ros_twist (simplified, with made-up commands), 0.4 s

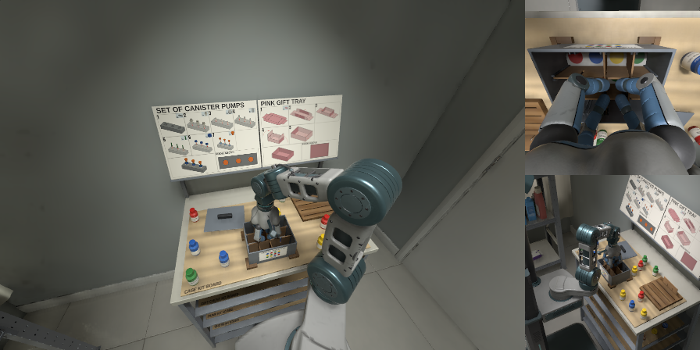R 434 38 94, 0 -1 -100, 70 72 0, 21, tips 0 -20 157, 20 0 157, 0 20 157, -20 0 157. Base. Camera 25 144 704, 78 -18 -60, -22 -97 0

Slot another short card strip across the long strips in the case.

twist: {linear: {x: 0.006, y: -0.006, z: 0.078}, angular: {x: 0.01, y: 0.00, z: -0.09}}
gripper: {position: 0.024}
thumb: {thumb_x: 0.000, thumb_y: -0.003, thumb_z: -0.002}
index: {index_x: 0.000, index_y: 0.000, index_z: 0.000}
middle: {middle_x: 0.000, middle_y: 0.000, middle_z: 0.000}
ring: {ring_x: 0.000, ring_y: 0.000, ring_z: 0.000}
cmd_vel: {linear: {x: 0.000, y: 0.000}, angular: {z: 0.000}}
